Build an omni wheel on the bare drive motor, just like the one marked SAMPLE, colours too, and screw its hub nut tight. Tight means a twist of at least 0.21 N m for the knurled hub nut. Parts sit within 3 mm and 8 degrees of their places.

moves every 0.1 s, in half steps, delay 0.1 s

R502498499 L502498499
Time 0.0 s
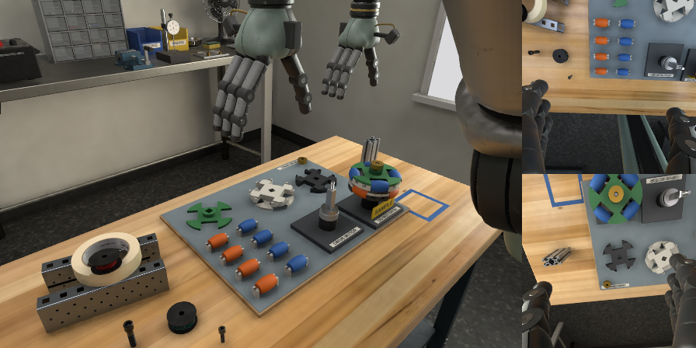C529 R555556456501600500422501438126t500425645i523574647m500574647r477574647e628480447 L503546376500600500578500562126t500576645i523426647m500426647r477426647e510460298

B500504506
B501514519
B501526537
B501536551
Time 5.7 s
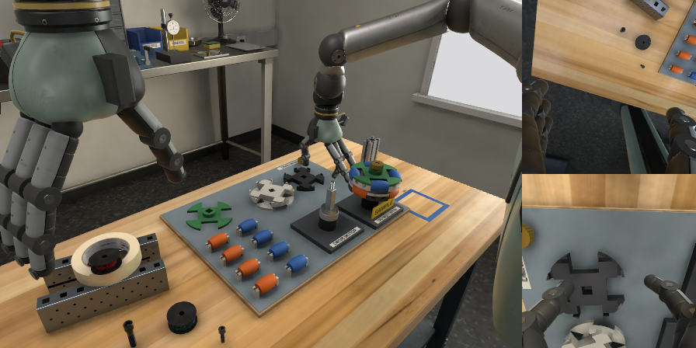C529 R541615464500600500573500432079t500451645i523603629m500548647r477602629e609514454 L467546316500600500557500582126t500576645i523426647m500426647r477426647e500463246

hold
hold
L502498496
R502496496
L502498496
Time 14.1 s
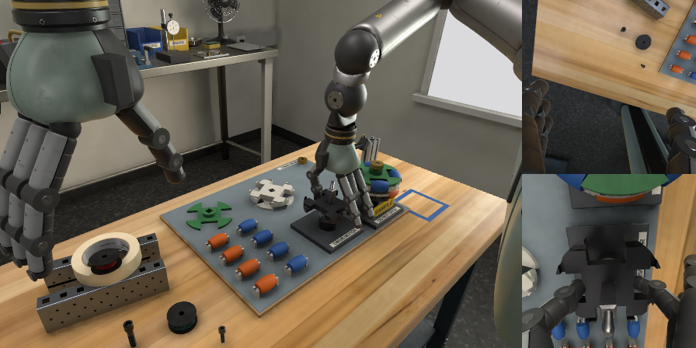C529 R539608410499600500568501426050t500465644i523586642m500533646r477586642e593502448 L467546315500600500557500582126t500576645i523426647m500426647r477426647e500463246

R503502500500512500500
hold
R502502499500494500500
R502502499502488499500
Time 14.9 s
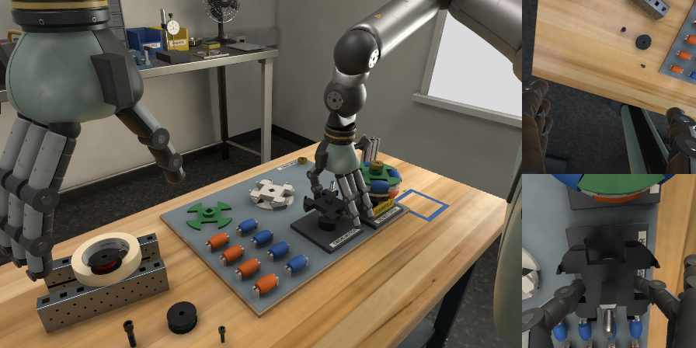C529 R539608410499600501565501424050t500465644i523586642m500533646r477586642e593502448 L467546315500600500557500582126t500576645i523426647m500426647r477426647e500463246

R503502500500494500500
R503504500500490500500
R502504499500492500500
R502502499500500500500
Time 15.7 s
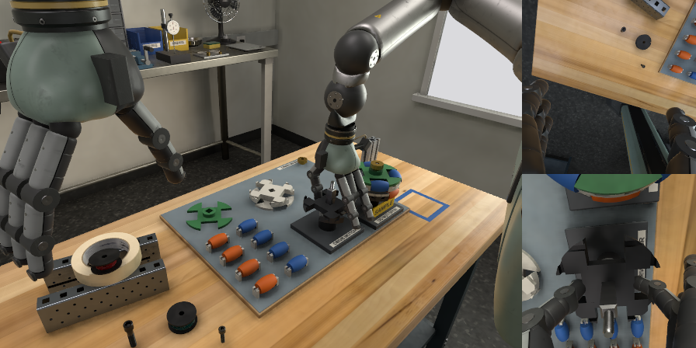C529 R539608410499600500562501422050t500465644i523586642m500533646r477586642e593503448 L467546315500600500557500582126t500576645i523426647m500426647r477426647e500463246

R502504499500492500500
R502504499500484500500
hold
R503502500500500500500
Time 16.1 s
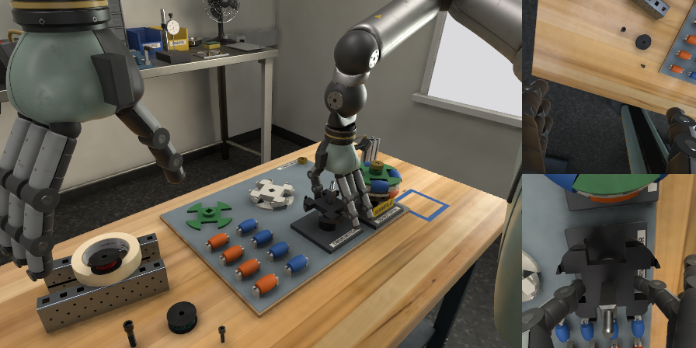C529 R539608410499600500565501424050t500465644i523586642m500533646r477586642e593503448 L467546315500600500557500582126t500576645i523426647m500426647r477426647e500463246

hold
hold
R502504499500492500500
R502504499500484500500
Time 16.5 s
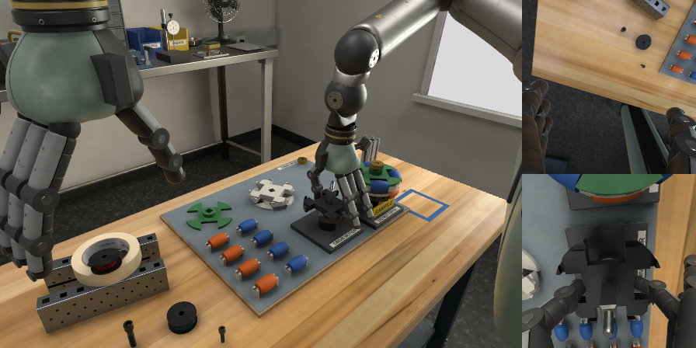C529 R539608410499600500565501424050t500465644i523586642m500533646r477586642e593503449 L467546315500600500557500582126t500576645i523426647m500426647r477426647e500463246

R503504500500488500500
R502504499500498500500
R502504499500516500500e493498495
R502504499500530500500
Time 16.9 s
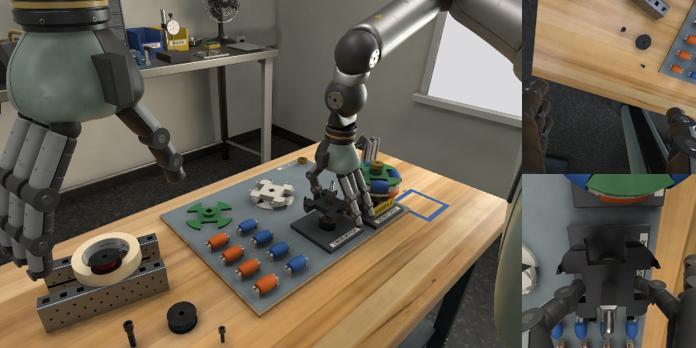C529 R539608410499600500570501428050t500465644i523586642m500533646r477586642e593503449 L467546315500600500557500582126t500576645i523426647m500426647r477426647e500463246

R502504499500522500500
hold
R502504499500490500500
R502504499500478500500
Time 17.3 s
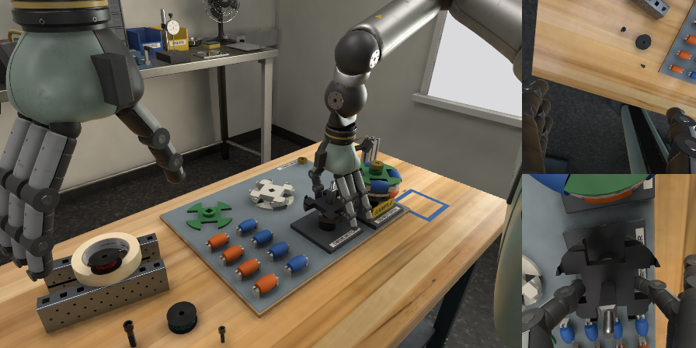C529 R539608410499600500559501419050t500465644i523586642m500533646r477586642e593502448 L467546315500600500557500582126t500576645i523426647m500426647r477426647e500464246

hold
R503504500500502500500
hold
hold
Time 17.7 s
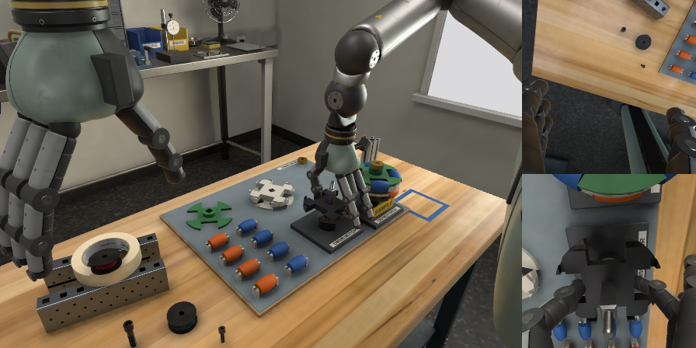C529 R539608410499600500565501424050t500465644i523586642m500533646r477586642e594503448 L467546315500600500557500582126t500576645i523426647m500426647r477426647e500463246

R502498499
hold
hold
hold
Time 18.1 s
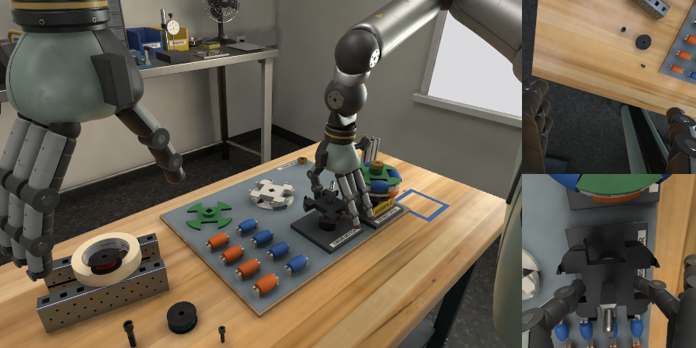C529 R539608410499600500565501424050t500465644i523586642m500533646r477586642e594502448 L467546315500600500557500582126t500576645i523426647m500426647r477426647e500464246

hold
R502498499
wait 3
R502502499t500510498m500484497
R502506499t500504499m500495499
Rt500499500m500501500
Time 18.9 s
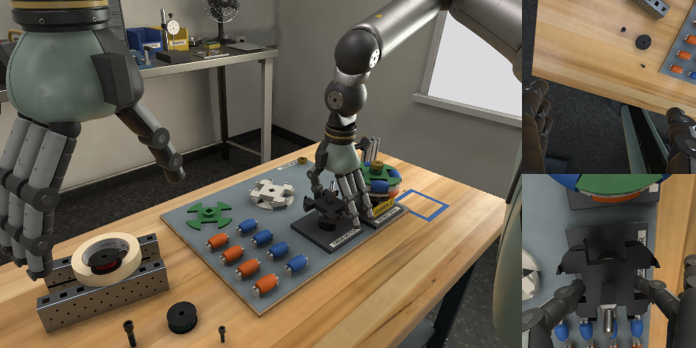C529 R539608410499600500565501424051t500465644i523586642m500533646r477586642e594502448 L467546315500600500557500582126t500576645i523426647m500426647r477426647e500463246

R502500499
R502484499t500499500
R499466496500496500500t500499500m500501500
R484464475500480500500t500497500m500502500
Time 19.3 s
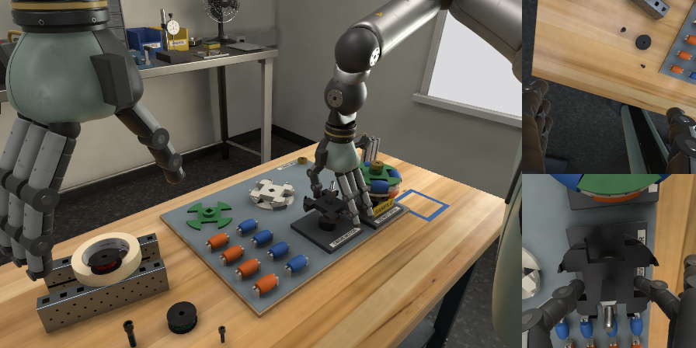C529 R539606410499600500565501424054t500463644i523586642m500535647r477586642e594502448 L467546315500600500557500582126t500576645i523426647m500426647r477426647e500464246

R467472452502460499500t500495500i500505496m500506500r500505496
R454484440502444499500i500509494m500505500r500509494
R448496434499434498500i500513491r500513491e422482458
R453502435499432498500i500510492r500510492e425484456
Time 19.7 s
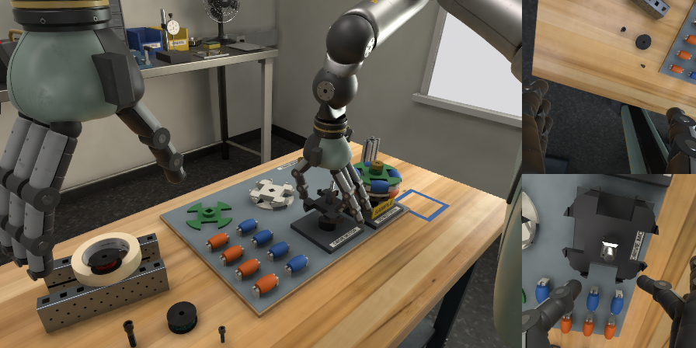C529 R531601400500600500586500450063t500459644i523593637m500540647r477593637e585497443 L467546315500600500557500582126t500576645i523426647m500426647r477426647e500463246

R455502441500432500500e433490455
R456504443498430501500i500504497r500504497e438496455
R459506443498430501500i500503498r500506495
R459510443500430500500
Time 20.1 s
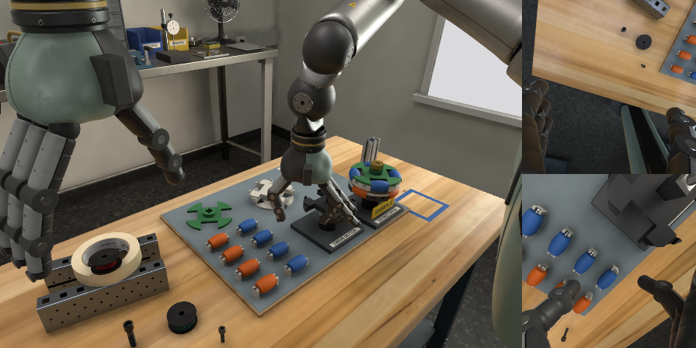C529 R520602387501600500600499500064t500459644i523597634m500540646r477597634e569495433 L467546315500600500557500582126t500576645i523426647m500426647r477426647e500464246

R458512444500432500500i500504496
R455516441498432501500
R455520438500432503500i500503497
R459526443501440502500e447508438
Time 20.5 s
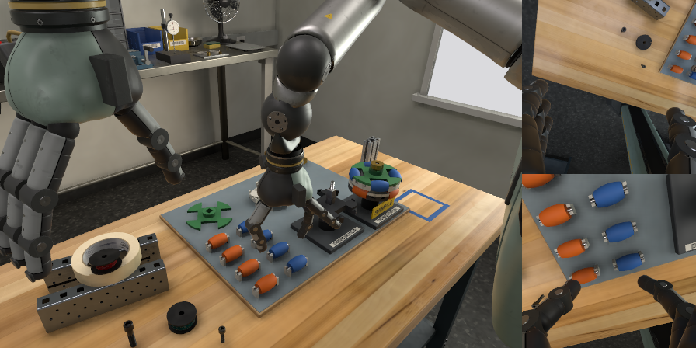C529 R510605374501600500586499551064t500458644i523601630m500540646r477602629e556495422 L467546315500600500557500582126t500576645i523426647m500426647r477426647e500464246

R464532452500452500500e455510444
R478534471498470501500e469520466
R494534490500484503500
R502522499
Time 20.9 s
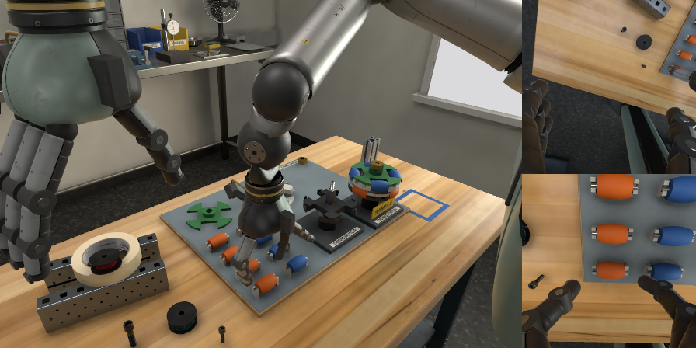C529 R503613365501600500566499575064t500458644i523602629m500540646r477603629e546498410 L467546315500600500557500582126t500576645i523426647m500426647r477426647e500464246

hold
R503498500500500500500
hold
hold
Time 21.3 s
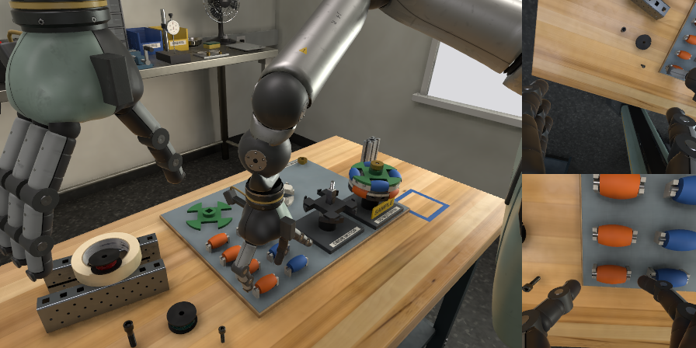C529 R503615365501600500565499576064t500458644i523602629m500540646r477603629e545500410 L467546315500600500557500582126t500576645i523426647m500426647r477426647e500464246

hold
hold
R504498502
R505498503
hold
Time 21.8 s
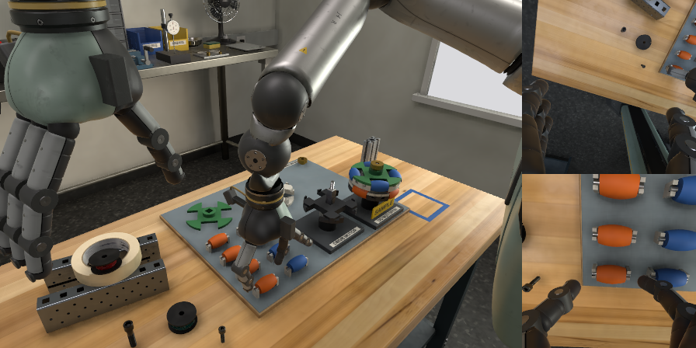C529 R503615365501600500565499576064t500458644i523602629m500540646r477603629e545500410 L467546315500600500557500582126t500576645i523426647m500426647r477426647e500464246

hold
hold
R503504500500512500500t500503500m500496500
R506510500502522499500t500505500m500495500
R506514500502520499500m500495500
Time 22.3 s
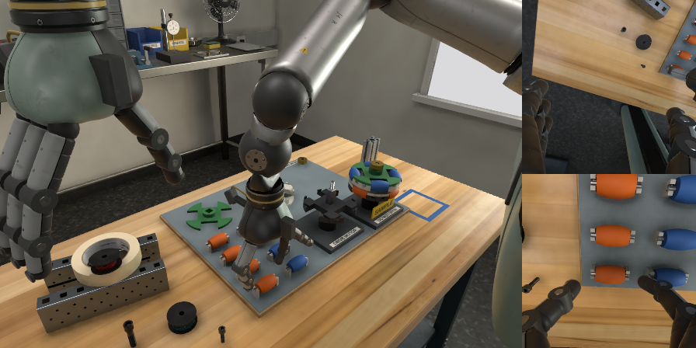C529 R503615365501600501568499573063t500459644i523602629m500540646r477603629e545500411 L467546315500600500557500582126t500576645i523426647m500426647r477426647e500464246

R504516499502514499500t500505500m500495500
R503512500t500505500m500495500
R503508500m500495500
R503504500t500504500m500495500
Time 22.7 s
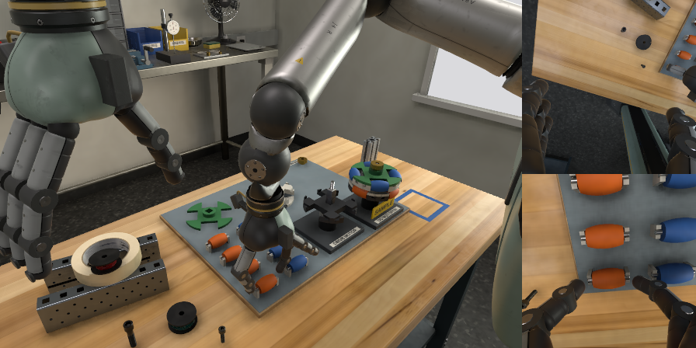C529 R504618365502600502575497566052t500464644i523602629m500533647r477603629e544503410 L467546315500600500557500582126t500576645i523426647m500426647r477426647e500464246

R503502500t500504500m500495500
Rt500504500m500495500
Rt500504500m500495500
Rt500504500m500495500
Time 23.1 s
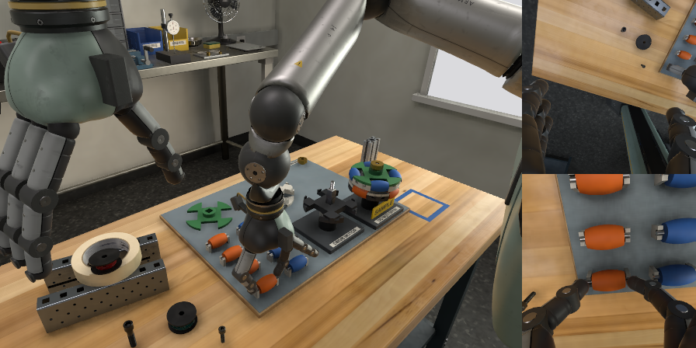C529 R504619365502600502575497566042t500468645i523602629m500528647r477603629e543504410 L467546315500600500557500582126t500576645i523426647m500426647r477426647e500464246

Rt500504500m500495500
Rt500504501m500500499
Rt500504500m500500499
Rt500504499i500500501m500491498
Rt500513496i500496503m500475492r500497502
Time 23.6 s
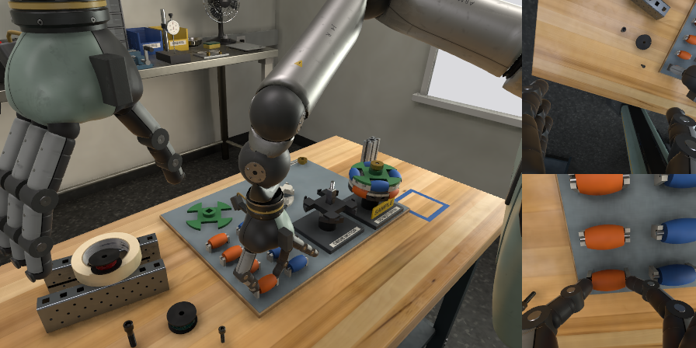C529 R504619365502600502575497566037t500473645i523602629m500527646r477603629e543504410 L467546315500600500557500582126t500576645i523426647m500426647r477426647e500464246

Rt500523491i500494505m500462483r500494505
Rt500525490i500492507m500459480r500494505
Ri500495504r500494505
Ri500496503r500494505
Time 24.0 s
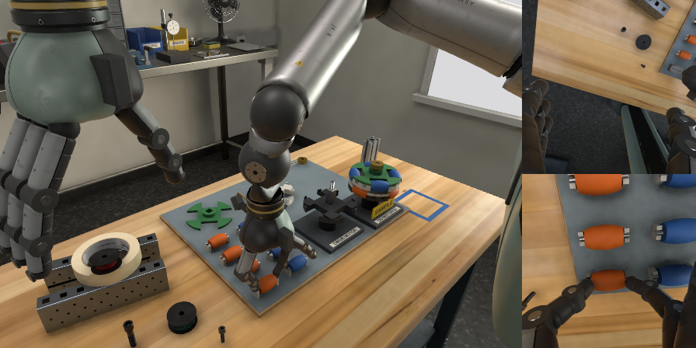C529 R504619366502600502575497566034t500474644i523594636m500526647r477598633e543503410 L467546315500600500557500582126t500576645i523426647m500426647r477426647e500464246

Rr500493505
R503498500i500497502r500494504
R503496500
R503484500m500459479r500496502
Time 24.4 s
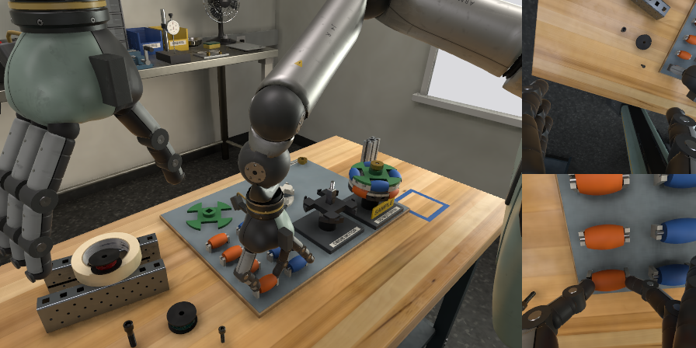C529 R504619365503600502575497566033t500475644i523590639m500526647r477590639e543503410 L467546315500600500557500582126t500576645i523426647m500426647r477426647e500464246

R504470502500502503500i500499501r500496502
R512452511501512502500i500498501r500496502
R522436523500522500500i500499500r500495502
R534430540499536498500
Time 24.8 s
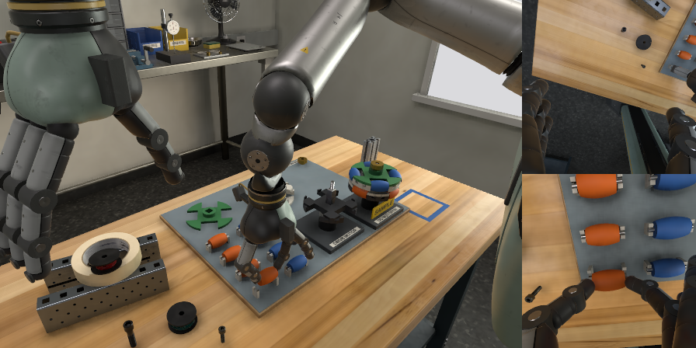C529 R505613366502600502578497563033t500475644i523588640m500526647r477585642e546500412 L467546315500600500557500582126t500576645i523426647m500426647r477426647e500464246

R548428556499548498500r500495502
R556432565499554498500e573464558 L504498502
R560436570500558497500
R561444571500562497500
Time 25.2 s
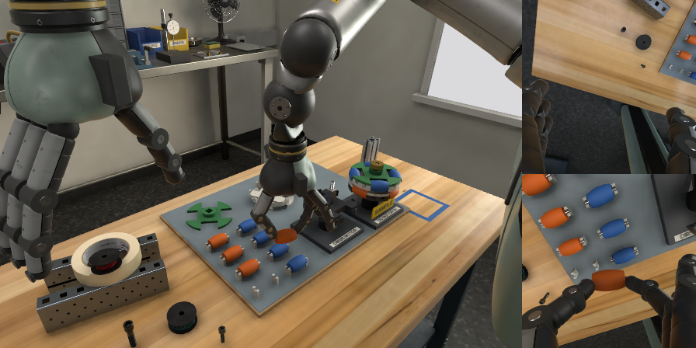C529 R514598377502600500594498533033t500475644i523584643m500526647r477579644e560491424 L467546315500600500557500582126t500576645i523426647m500426647r477426647e500463246

R562450573500566497500
R565458576500566497500
R567464582500566497500e600498549
R569476583500564497500e603504544
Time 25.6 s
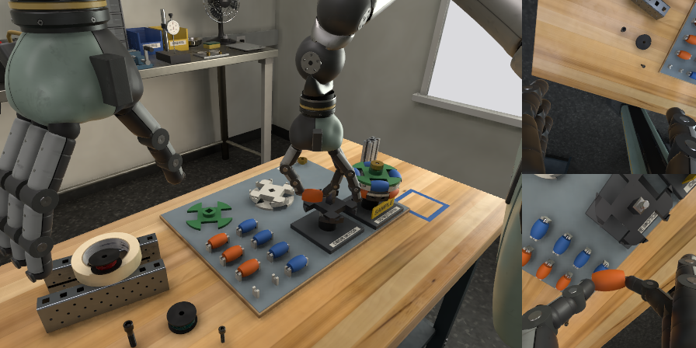C529 R527587393503600499599496485033t500475644i523583643m500526647r477579644e581488437 L467546315500600500557500582126t500576645i523426647m500426647r477426647e500463246

R570488582500562497500e599518542
R565510576499556498500e588532538
R556534565499548498500e569538531
R539552546500538497500
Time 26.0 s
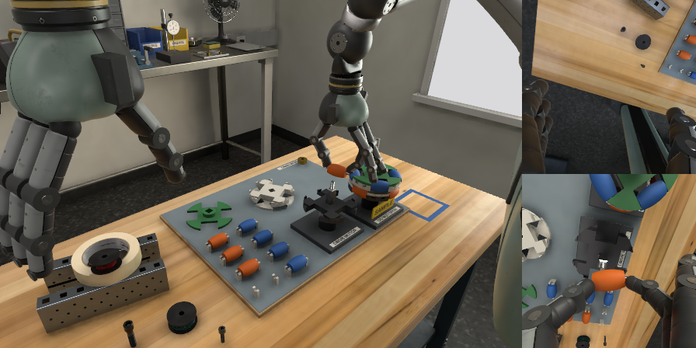C529 R542584411503600496582495442033t500475644i523583643m500526647r477579644e603492446 L467546315500600500557500582126t500576645i523426647m500426647r477426647e500464246

R521558524502528499500
R511554509502518499500
R504542502502510499500
R502520499
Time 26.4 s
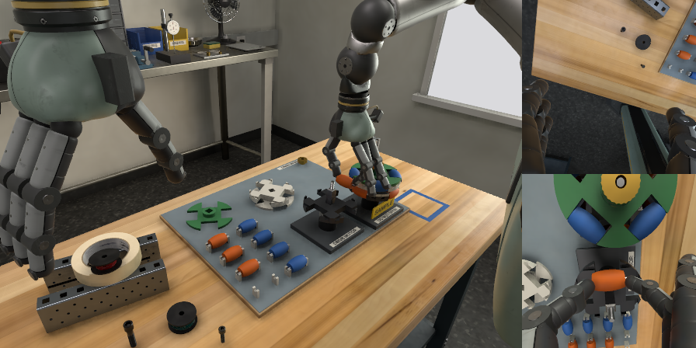C529 R548596418504600495566494425033t500475644i523583643m500526647r477579644e609500450 L467546315500600500557500582126t500576645i523426647m500426647r477426647e500464246

hold
hold
hold
hold
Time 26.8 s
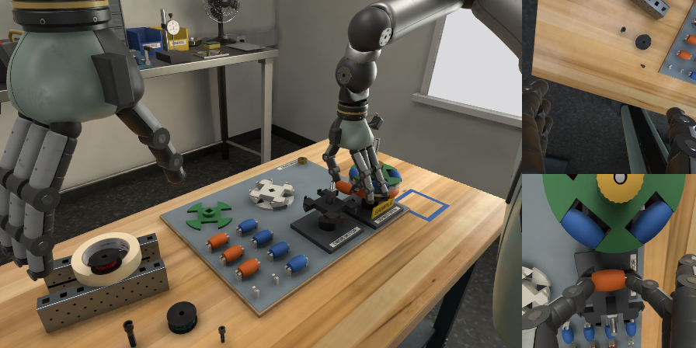C529 R548599418504600496565494424033t500475644i523583643m500526647r477579644e608502451 L467546315500600500557500582126t500576645i523426647m500426647r477426647e500463246

hold
R500500497
R499500496
Rt500523492m500458478r500499501
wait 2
